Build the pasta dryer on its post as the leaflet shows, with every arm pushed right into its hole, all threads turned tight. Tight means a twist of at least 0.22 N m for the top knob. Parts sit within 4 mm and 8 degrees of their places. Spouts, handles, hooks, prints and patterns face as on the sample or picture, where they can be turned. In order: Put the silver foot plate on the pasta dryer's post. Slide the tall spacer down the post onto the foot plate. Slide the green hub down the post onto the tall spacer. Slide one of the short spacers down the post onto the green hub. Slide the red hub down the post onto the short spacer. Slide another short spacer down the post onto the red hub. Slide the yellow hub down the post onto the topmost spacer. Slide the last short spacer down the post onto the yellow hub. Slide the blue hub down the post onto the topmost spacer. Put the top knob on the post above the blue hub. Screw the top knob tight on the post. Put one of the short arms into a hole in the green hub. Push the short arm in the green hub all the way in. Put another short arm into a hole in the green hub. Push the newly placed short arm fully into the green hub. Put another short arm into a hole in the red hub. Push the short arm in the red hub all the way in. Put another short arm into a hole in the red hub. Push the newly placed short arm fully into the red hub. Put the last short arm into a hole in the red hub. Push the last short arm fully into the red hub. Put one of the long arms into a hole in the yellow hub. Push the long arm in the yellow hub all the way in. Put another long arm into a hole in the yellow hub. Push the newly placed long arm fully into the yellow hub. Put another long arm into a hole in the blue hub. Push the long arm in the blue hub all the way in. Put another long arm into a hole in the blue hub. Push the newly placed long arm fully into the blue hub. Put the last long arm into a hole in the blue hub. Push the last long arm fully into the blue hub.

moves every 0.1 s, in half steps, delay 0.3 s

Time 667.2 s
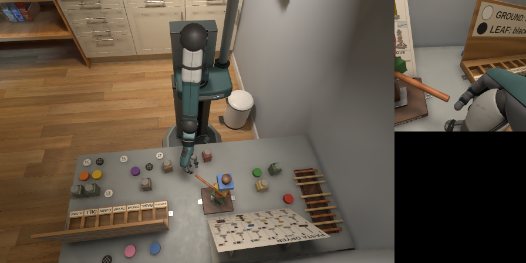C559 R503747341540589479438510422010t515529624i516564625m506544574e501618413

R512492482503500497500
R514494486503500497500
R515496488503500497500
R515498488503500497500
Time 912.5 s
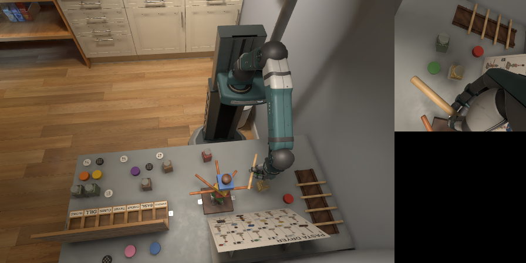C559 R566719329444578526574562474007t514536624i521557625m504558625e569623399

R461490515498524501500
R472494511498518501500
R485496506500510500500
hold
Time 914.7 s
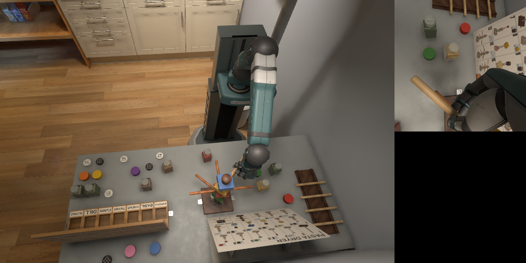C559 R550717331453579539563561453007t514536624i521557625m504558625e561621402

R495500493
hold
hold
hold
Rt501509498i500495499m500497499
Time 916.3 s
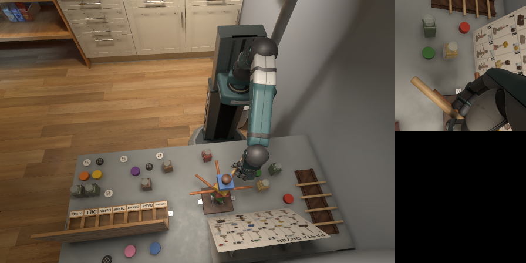C559 R549717330453579539563561453018t515530624i521563625m504563625e561621401

R541498555
R544498558498500501500
R543498556498500501500
R542498554
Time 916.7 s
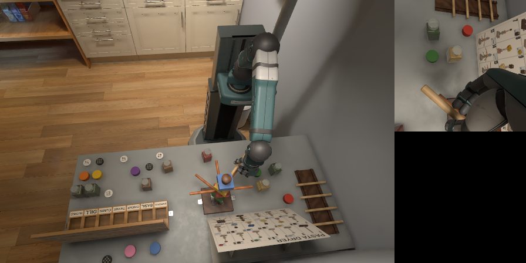C559 R553716335452579539563561453019t515530624i521564625m504564625e562618405

R538498554498500501500
R519494544
R500490532
R483490517500500500500
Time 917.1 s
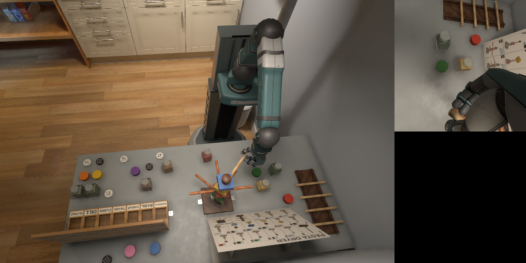C559 R561716346452580537563561452019t515530624i521564625m504564625e566613415

R479492506
R481494495
R485498489
R485500484
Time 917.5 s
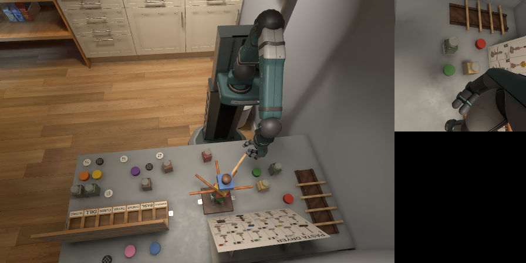C559 R563715354452580536563560451019t515530624i521564625m504564625e566610422

R486498482
R485498478
R481500473
R477500468m498500500
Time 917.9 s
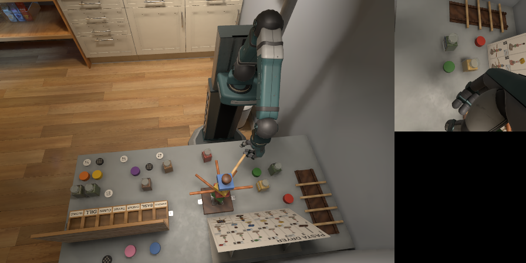C559 R560714353452580537563560452019t515530624i521564625m505564625e565610421

R476500464
R476500466m495497499
R479500467
Rm493492497
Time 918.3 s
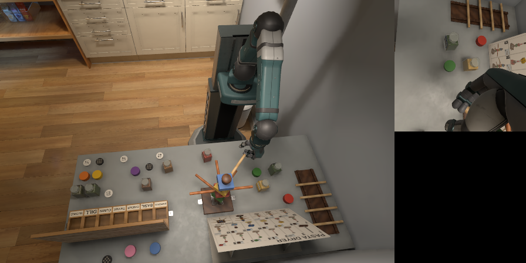C559 R559714352451579538564561454021t515530624i521564625m508567626e565611419

Rm492489497
Rm492487496
R484500470m492486495
R490502474m492485495
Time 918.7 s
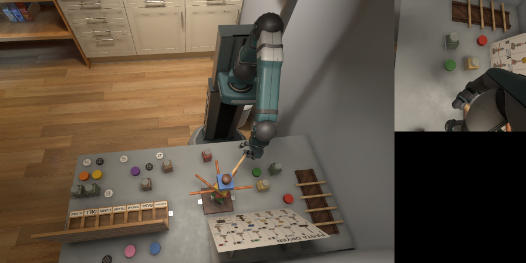C559 R558714352451578538564562455023t515529624i521564625m510572627e564611418

R498502477491504499500m493484494
R504504481
R505504485
R502504489m497496498
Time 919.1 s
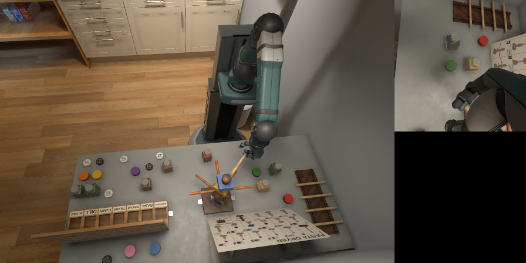C559 R559714352451578538565562455021t515529624i521564625m507568626e564611418

R501500491m497500500
R500500494m497503501
R501498497m497506503
R505496502m498508503
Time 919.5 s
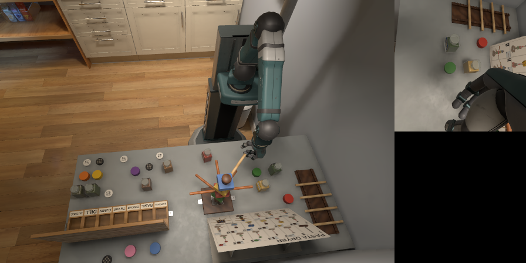C559 R561715353451579537564561454015t515529624i521564625m503554621e565611419

R511488506498500501500m498509503
R517472504m499507503
R519458499500498500500m501505502
R518456495500496500500m503501501
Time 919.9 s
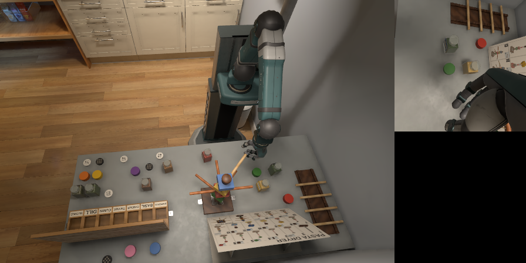C559 R563714353452580536564560453017t515529624i521564625m501558623e566610421

R513464495m503500500
R505478496m503499499
hold
Rm501500500
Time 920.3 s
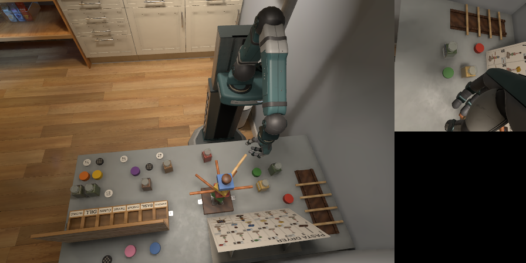C559 R566707353451580535565560454020t515529624i521564625m501565626e567609425

hold
B499500500
B490500502
B477500505
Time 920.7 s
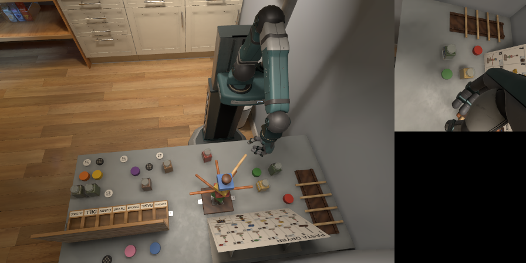C559 R567705353451580535565560454020t515529624i521564625m504564625e567608425

B466500508
B467500509
B480500506
hold
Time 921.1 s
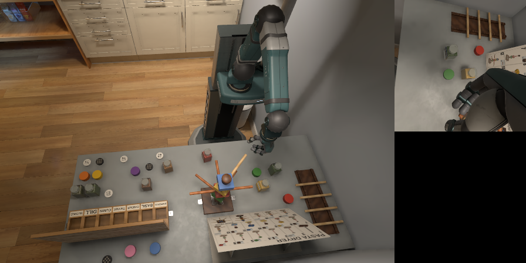C559 R567705356451580535565560454020t515529624i521564625m504565625e567609429

hold
hold
hold
hold
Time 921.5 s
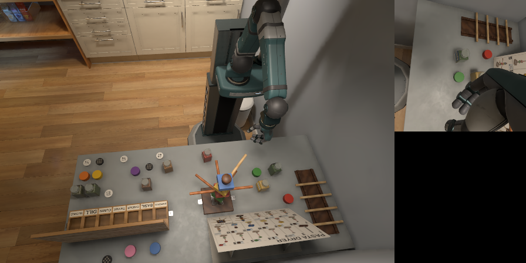C559 R568704367450580533566560455020t515529624i521564625m504565625e566608439

hold
hold
hold
hold
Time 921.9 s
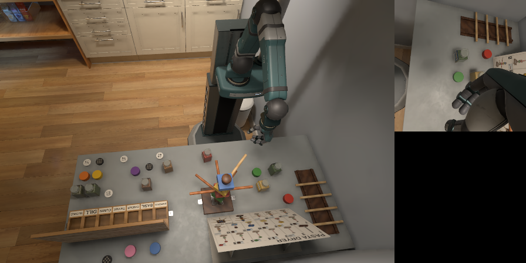C559 R568705366450580534566560455020t515529624i521564625m504565625e566608438

hold
R512508498500490500500t501502500i500499500m500499500
R524514495500482500500t501506499i500497499m500498499
R532520494500476500500t501503500i500498500m500499500
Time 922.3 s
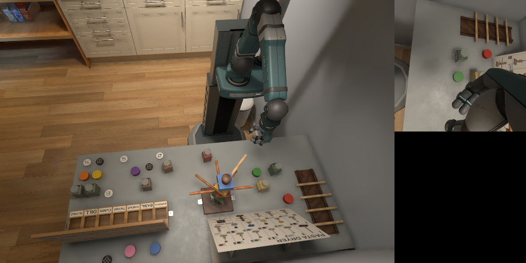C559 R568705366450580534566560455020t515529624i521564625m504565625e566608438

R532520494500476500500t500499500i500501500
R535522495500472500500i500501501
R538524494500470500500
R544528492500466500500
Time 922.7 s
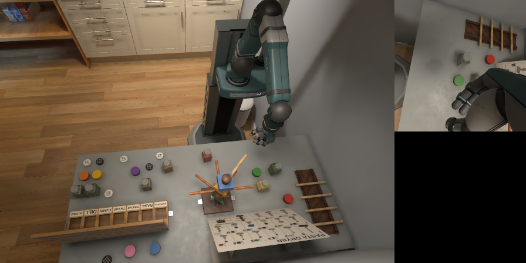C559 R572707364447580528570560462014t516533624i521562625m504563625e568609436

R548532490502462499500
R550532491502460499500
R552534491500460500500
R552534491500462500500
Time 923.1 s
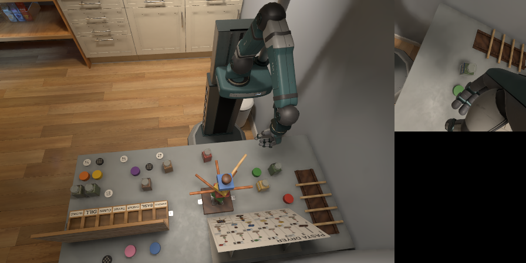C559 R579712363442580517577560478018t515530624i521563626m504564625e571611433

R550534491500462500500
R550534489500460500500
R552534491500460500500
R552534491502460499500
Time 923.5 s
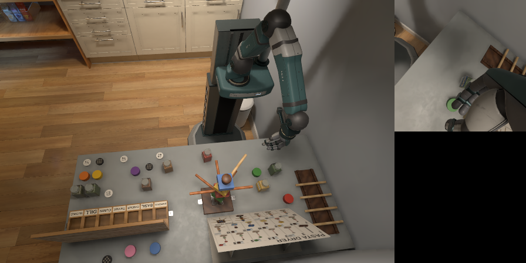C559 R590719360440580500580560501018t515530624i521563626m504564625e576613428

R551534489500462500500
R551534489500462500500
R552536491500460500500
R554536490502460499500
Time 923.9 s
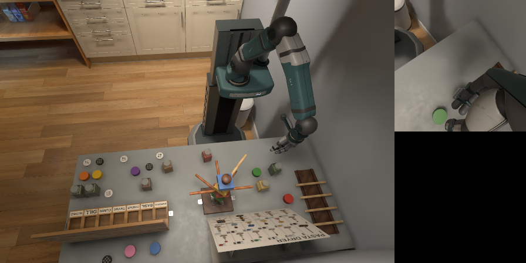C559 R601726358442580484576560524018t515530624i521563626m504564625e582617423

R555536487500460500500
R555536487500462500500
R553538488500462500500
R555538487502460499500
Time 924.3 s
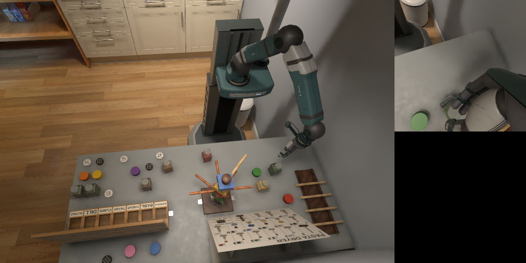C559 R612733355448580469566560545018t515530624i521563626m504564625e589622418

R555538487502460499500
R555538487500462500500
R555538487499462498500
R557540487500460500500
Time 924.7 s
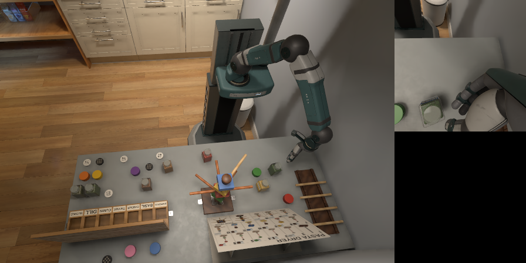C559 R624741352459580457552559562018t515530624i521563626m504564625e596629414

R559540486502460499500
R559540486502460499500
R558540484499462498500
R558540484499462498500
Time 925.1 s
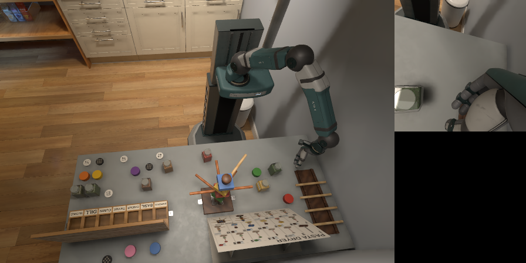C559 R636749349473581448533559574018t515530624i521563626m504564625e603637410

R558540484502462499500
R553536486502466499500
R542530488500472500500
R535524491499476498500
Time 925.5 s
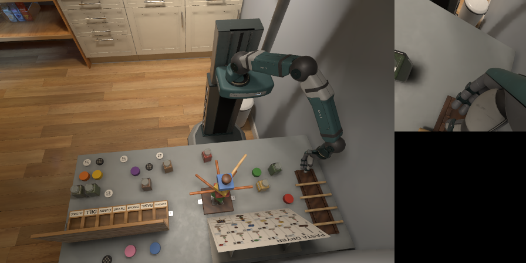C559 R649758345488582443512558581018t515530624i521563626m504564625e610647407

R531522492499478498500
R521514494500486500500
hold
hold
